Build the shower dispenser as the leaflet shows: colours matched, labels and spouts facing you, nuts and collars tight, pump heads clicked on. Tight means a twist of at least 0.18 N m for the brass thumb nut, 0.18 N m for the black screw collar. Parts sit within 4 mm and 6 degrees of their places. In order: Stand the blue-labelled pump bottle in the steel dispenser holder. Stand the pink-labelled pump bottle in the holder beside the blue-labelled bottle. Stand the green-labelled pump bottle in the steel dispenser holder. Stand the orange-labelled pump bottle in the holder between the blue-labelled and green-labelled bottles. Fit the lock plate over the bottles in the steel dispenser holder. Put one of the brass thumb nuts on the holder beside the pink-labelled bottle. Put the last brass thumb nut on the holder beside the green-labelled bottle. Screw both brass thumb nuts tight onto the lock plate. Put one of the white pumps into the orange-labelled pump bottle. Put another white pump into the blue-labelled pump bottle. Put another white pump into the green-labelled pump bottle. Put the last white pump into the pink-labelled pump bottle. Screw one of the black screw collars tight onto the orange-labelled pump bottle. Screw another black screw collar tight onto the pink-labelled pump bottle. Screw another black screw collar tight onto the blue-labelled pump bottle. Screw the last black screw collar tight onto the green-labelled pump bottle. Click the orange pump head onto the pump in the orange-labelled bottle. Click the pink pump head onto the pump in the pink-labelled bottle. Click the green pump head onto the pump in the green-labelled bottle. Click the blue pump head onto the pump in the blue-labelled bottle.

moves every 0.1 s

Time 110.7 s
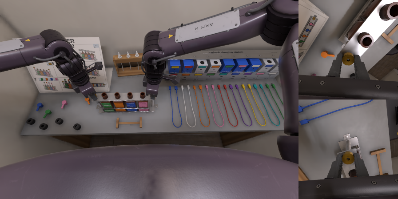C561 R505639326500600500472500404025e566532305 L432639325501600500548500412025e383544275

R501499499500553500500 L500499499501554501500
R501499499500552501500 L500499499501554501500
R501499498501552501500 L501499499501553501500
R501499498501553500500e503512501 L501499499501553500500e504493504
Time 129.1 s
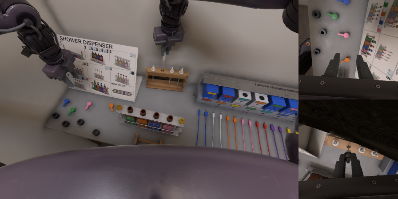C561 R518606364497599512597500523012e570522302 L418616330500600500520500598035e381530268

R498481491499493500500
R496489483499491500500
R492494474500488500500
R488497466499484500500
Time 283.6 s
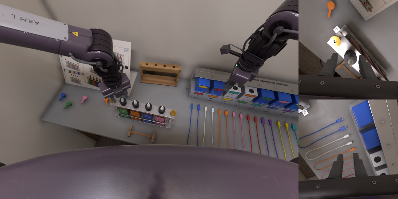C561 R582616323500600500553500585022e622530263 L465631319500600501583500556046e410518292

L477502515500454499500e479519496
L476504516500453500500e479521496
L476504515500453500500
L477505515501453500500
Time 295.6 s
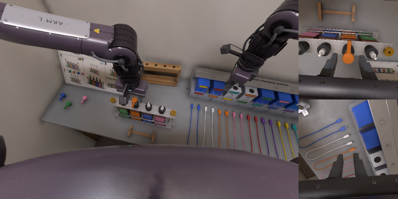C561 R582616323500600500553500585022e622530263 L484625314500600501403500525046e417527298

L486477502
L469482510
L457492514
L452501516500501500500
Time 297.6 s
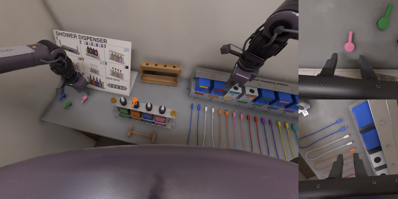C561 R582616323500600500553500585022e622530263 L407658342500600501405500530046e388547281

L500499499500500500500
hold
hold
L499501494
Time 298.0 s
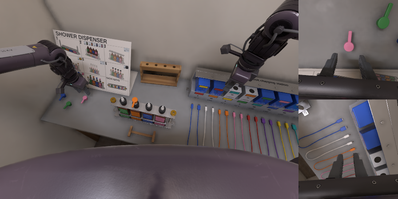C561 R582616323500600500553500585022e622530263 L407658342500600501405500530046e388547282

L497504487499500500500
L497510486e496511496
L498517491
L498518496
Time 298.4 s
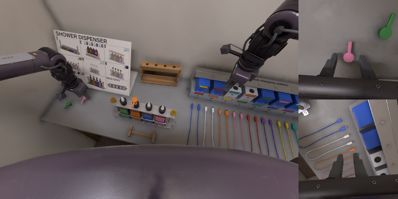C561 R582616323500600500553500585022e622530263 L406664338500600500405500530046e386551280

L500513499
L501507499
hold
L500499499
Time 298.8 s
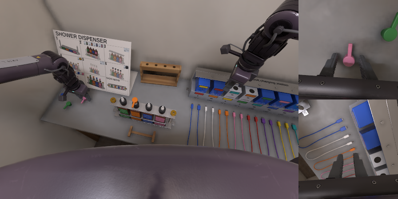C561 R582616323500600500553500585022e622530263 L406667338500600500405500530046e387553280

hold
hold
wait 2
L501499500
hold
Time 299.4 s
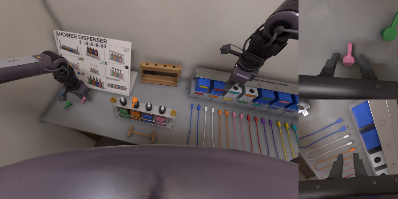C561 R582616323500600500553500585022e622530263 L406667338500600500405500530046e387553280

hold
L500499499500500500460
L500499499500500500460
L500499499500500500460
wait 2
L500499499500500500461
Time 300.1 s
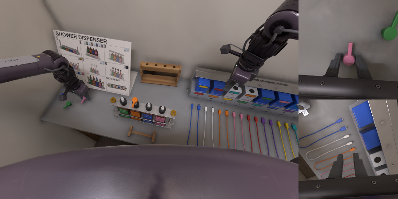C561 R582616323500600500553500585022e622530263 L406667338500600500405500530025e387553281

hold
hold
hold
L502492498
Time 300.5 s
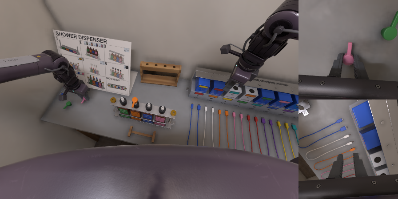C561 R582616323500600500553500585022e622530263 L406667338500600500405500530022e388553281

L505481497
L515472494
L529468490500499501500
L538467488
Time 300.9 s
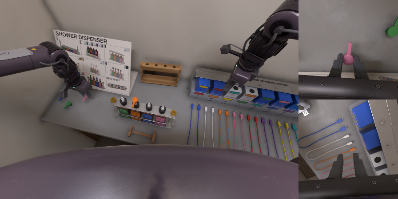C561 R582616323500600500553500585022e623530263 L416654335499600501404499529022e386548278

L541468487499499500500
L542469486
L542469486
L541469487500499500500e511486511
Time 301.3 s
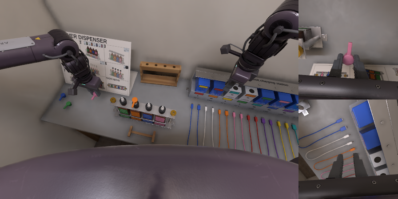C561 R582616323500600500553500585022e622530263 L435640330500600500404500528022e387543280

L541469487e515485514
L542470486e518479515
L543471486500499500500e523473516
L543473486e526474516
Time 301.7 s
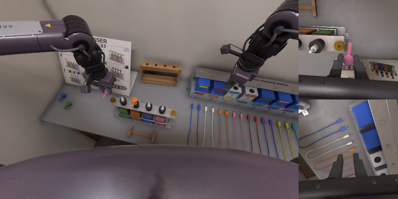C561 R582616323500600500553500585022e622530263 L454627324499600501404499527022e394533286

L545476485e530475516
L547481484499499499500e534479517
L549487484e536488518
L549492484500499500500e537495519
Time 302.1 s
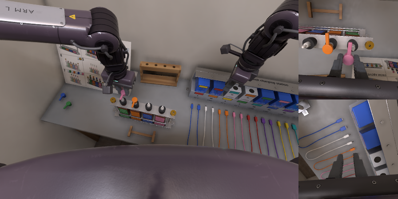C561 R582616323500600500553500585022e622530263 L475620318499600500403499525022e408524293

L550495484500499500500e539498518
L550496484e543499516
L550498484500499499500e547492511
L549498484e548491507
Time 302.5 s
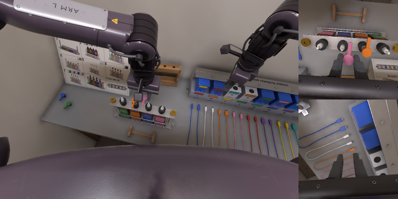C561 R582616323500600500553500585022e622530263 L498619311499600500403499524022e428522300

L548498484
L540498486
L528498490500499500500
L515499494
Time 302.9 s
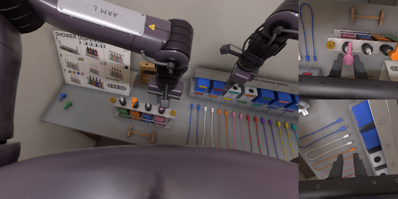C561 R581616323500600500553500585022e621530263 L514618306499600500403499523022e444522301

L505499497
hold
hold
hold
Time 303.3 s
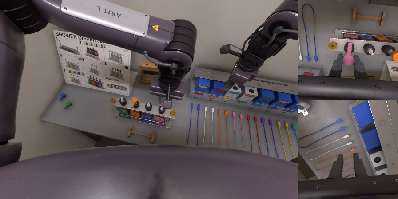C561 R581616323500600500553500585022e622530263 L515618306500600500403500523022e446522301

L499500499
hold
L498500499
L497500499
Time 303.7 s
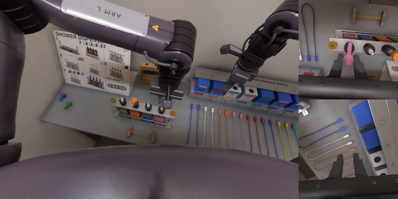C561 R581616323500600500553500585022e621530263 L514618306499600500403499523022e446522302

hold
hold
hold
L499508499500499499500
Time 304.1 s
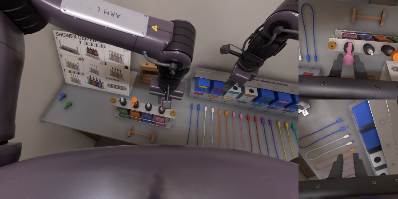C561 R581616323500600500553500585022e621530263 L514619306500600500403500523022e445523302

L498517499501498499500
L497517499
L498511499
L499506499
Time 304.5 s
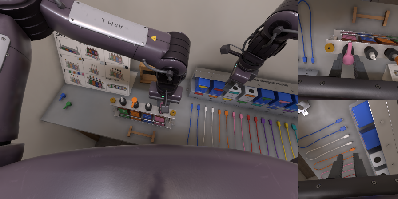C561 R581616323500600500553500585022e621530263 L514626306500600501402500521022e446526303

hold
hold
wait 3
L499498499
hold
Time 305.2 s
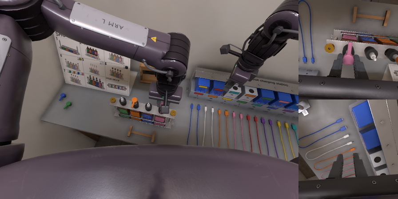C561 R581616323500600500553500585022e621530263 L514626306500600501402500521022e446527303

hold
hold
L499503498
L499506498
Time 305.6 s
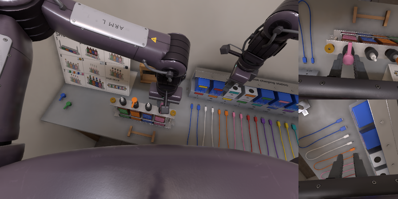C561 R581616323500600500553500585022e621530263 L514627306500600501402500521022e446527303

L499508499
L498509499
L498512498
L498515498
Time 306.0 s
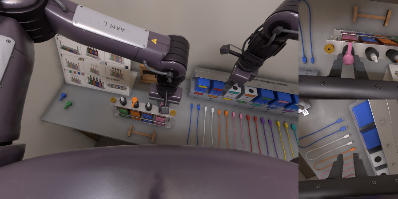C561 R582616323500600500553500585022e622530264 L514627307501600501402500521022e446528304

hold
L498513498
L498506498
L498498498
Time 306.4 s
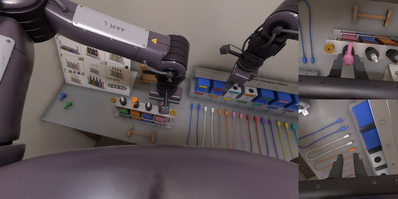C561 R582616323500600500553500585022e621530264 L514627307501600501402500521022e446528304

L498496498
hold
hold
hold
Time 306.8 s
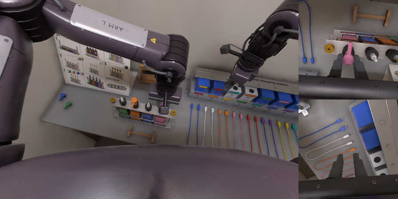C561 R581616323500600500553500585022e621530263 L514627306501600501402500521022e445528303

hold
hold
L499499499
hold
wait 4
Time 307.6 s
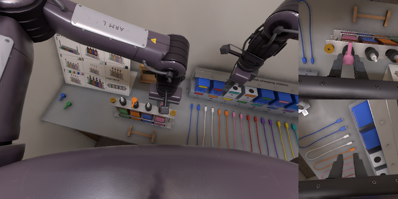C561 R581616323500600500553500585022e621530263 L514627306500600500402500521022e446528303

hold
hold
L499499499500500500524
hold
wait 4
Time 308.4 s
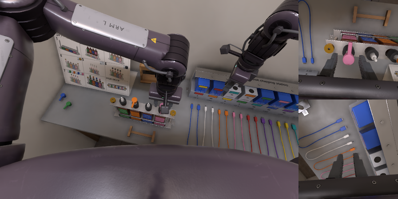C561 R581616323500600500553500585022e621530263 L514627306500600500402500521046e446528303

hold
hold
L499497499
L498486498
L492477499
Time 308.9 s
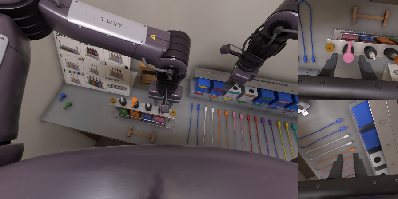C561 R581616323500600500553500585022e621530263 L513623306500600500402500521046e445526303

L475479503
L459485506
L451492507
L449497508500501500500
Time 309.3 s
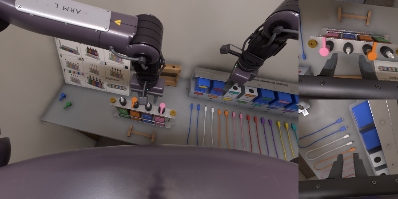C561 R581616323500600500553500585022e622530263 L496617309501600501402500522046e429522300

L449499508500503500500e457496486
L450500507500504500500e459495483
L450501507500504500500
L449502508500504501500
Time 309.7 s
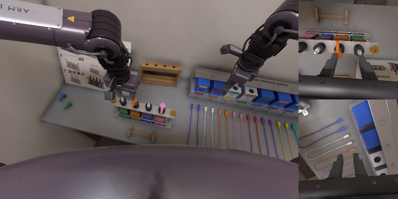C561 R582616323500600500553500585022e622530263 L473618313501600501404501527046e409521292

L449505508500504501500
L450509508500504501500
L451514508500504500500
L453517508500503500500e475510481
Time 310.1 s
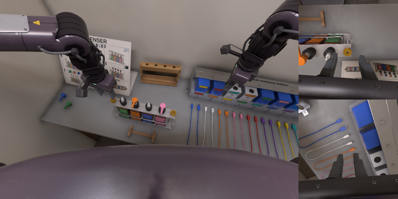C561 R582616323500600500553500585022e622530263 L452623317501600500406501533046e394525283

L454520507500503501500e479509483
L455521507500504501500e480513484
L455522507500504500500e480521484
L455522507500504500500e482522484
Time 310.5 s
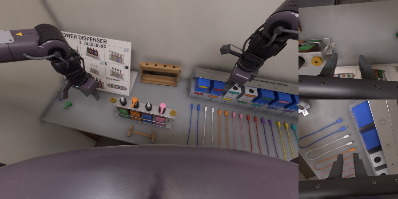C561 R582616323500600500553500585022e622530263 L432633321500600500408500538046e384532274

L454522507500504500500e485522485
L455522507501504500500e488518486
L456522507501504501500e490518488
L455521507500504501500
